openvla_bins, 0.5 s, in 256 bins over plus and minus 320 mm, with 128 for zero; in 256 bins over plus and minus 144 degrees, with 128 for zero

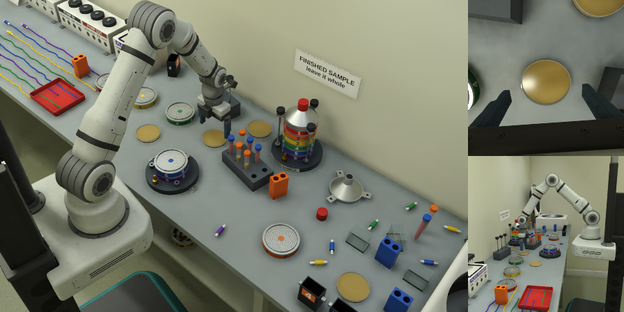R -67 -100 1678, 0 69 73, 75 48 -45, 104. Base. Camera 1203, 0 -69 -72

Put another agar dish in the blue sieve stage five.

128 137 138 128 128 128 197 128 128 128
